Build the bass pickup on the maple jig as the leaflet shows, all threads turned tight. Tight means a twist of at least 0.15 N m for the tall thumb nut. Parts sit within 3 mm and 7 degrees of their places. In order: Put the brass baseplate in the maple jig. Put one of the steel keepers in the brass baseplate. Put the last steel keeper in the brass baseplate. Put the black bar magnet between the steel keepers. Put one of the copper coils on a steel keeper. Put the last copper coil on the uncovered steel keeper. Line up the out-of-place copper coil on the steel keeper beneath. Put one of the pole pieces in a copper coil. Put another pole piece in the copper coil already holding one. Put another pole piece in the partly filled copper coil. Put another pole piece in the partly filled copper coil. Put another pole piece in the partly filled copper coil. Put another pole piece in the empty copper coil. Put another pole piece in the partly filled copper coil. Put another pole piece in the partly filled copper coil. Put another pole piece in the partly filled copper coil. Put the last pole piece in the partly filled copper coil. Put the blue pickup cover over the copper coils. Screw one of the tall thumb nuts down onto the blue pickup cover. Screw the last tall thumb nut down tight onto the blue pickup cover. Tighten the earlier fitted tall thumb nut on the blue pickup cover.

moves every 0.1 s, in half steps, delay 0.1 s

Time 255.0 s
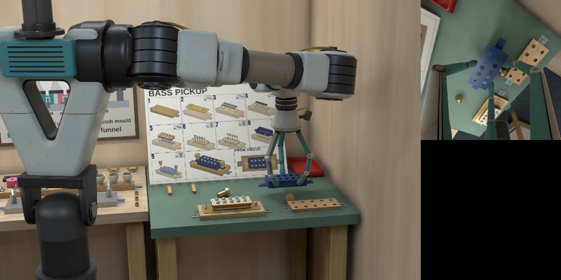C516 R547652672501600501512500401063t500458699i530519700m469519700e561564581

R405458426
R393478416
R388490413e513492461
R386496414e512492465
R390500415
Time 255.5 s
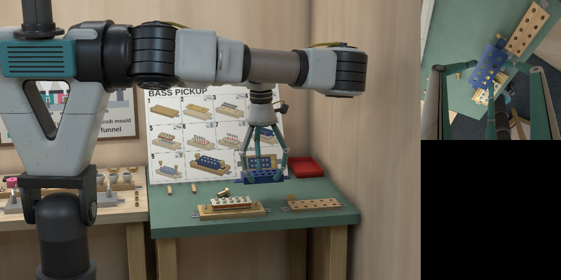C516 R527647657501600501512501401063t500458699i530519700m469519700e564562573

R398506422
R410512432
R433522449
R455526468500500500500
R476522482
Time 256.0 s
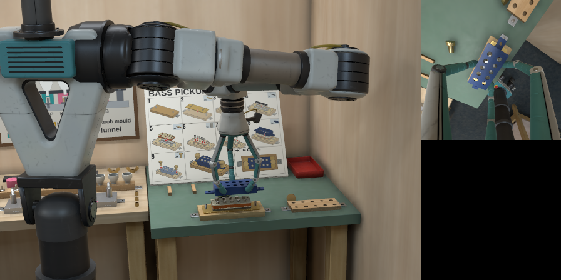C516 R511650644501600501512501401063t500458699i530519700m469519700e564563571

hold
hold
hold
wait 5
R498504498
R496508499500502498500
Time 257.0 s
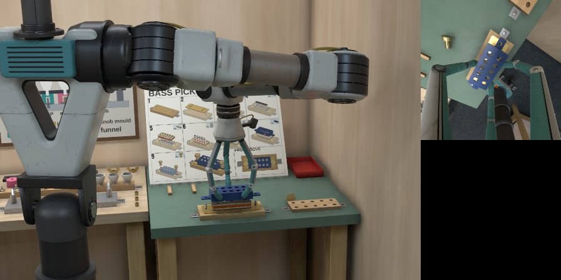C516 R510652643501600501512501401063t500458699i530519700m469519700e564564571

R496512499
R496514499
R495512497
R497510496
R498506498
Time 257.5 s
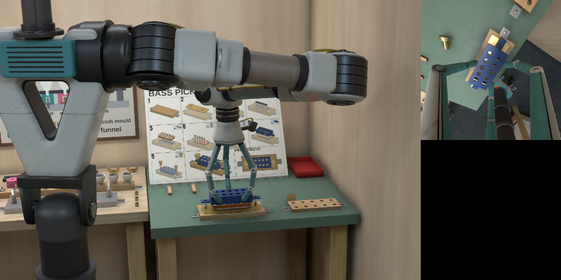C516 R509654643502600500511500401063t500458699i530519700m469519700e563565572

hold
hold
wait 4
R498498500
hold
R496498501
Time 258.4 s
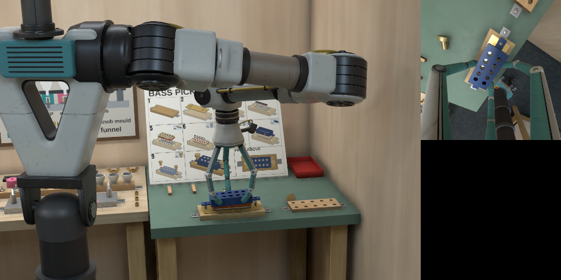C516 R510655643502600500511500401063t500458699i530519700m469519700e563566572

R494498499
hold
R495496495
hold
R497496494
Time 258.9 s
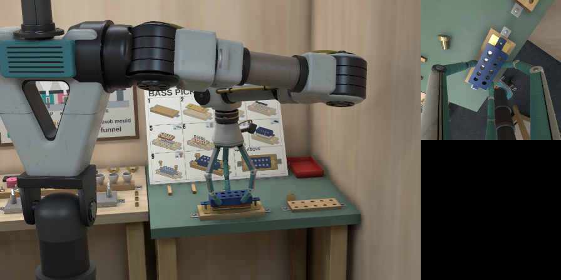C516 R509655643502600500511500401063t500458699i531518700m470519700e563566572

R499496494
hold
R502498498
R502498500
hold
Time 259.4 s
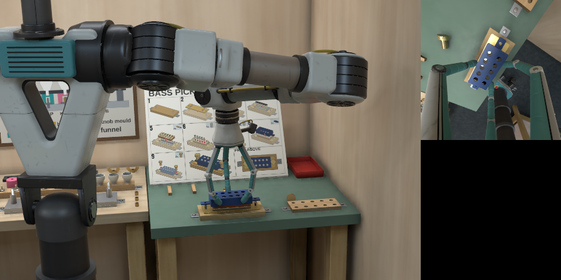C516 R509655643502600501511500401063t500458699i530518700m469519700e564565572

R500498502
R498496502
R497496505
hold
R494498501
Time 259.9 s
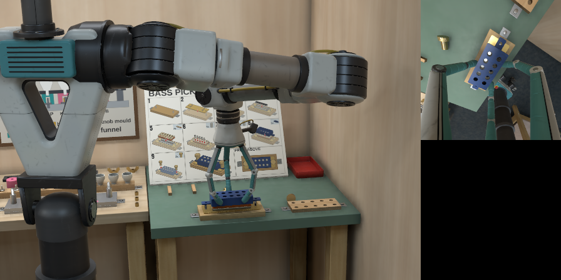C516 R510655644502600500511500401063t500458699i530518700m469519700e563565572

R495498497
hold
R497498494
hold
hold
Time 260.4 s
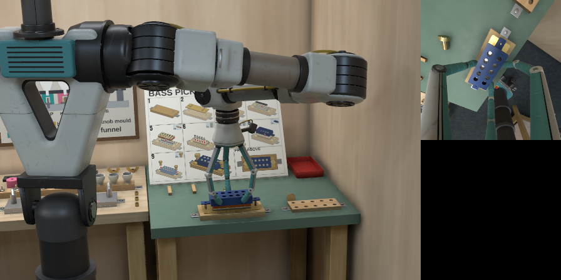C516 R509655643502600500511500401063t500458699i530518700m469519700e563566572

R498498498
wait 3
R498502498
R498508498
R498512498
R498514498502500500500
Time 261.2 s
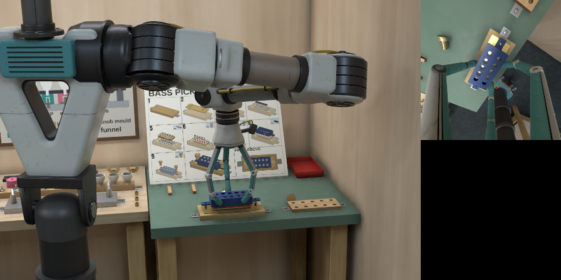C516 R510656643502600500511500401063t500458699i530518700m469519700e563566572

R497512496
R497512496
hold
R498504498
hold
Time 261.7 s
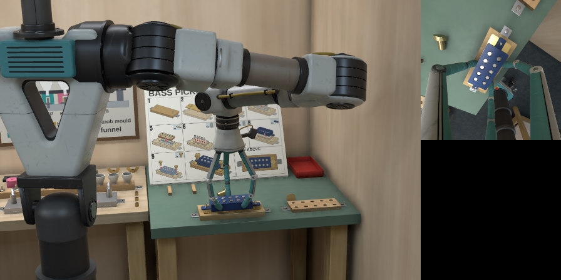C516 R510659643502600501511501401063t500458699i530518700m469519700e563567572

hold
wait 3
Rt500487500i510506500m490505500
Rt500486500i511506500m490506500
Rt500486501i512507501m489507501
Rt500493500i505503500m496503500
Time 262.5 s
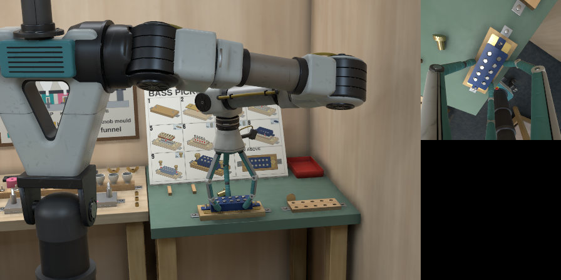C516 R510659643502600501511501401087t500444700i541524700m460524700e563567572

Rt500501500i499499500m501499500
Rt500503499i497498499m503497499
Rt500504500
Ri498499500
hold
hold
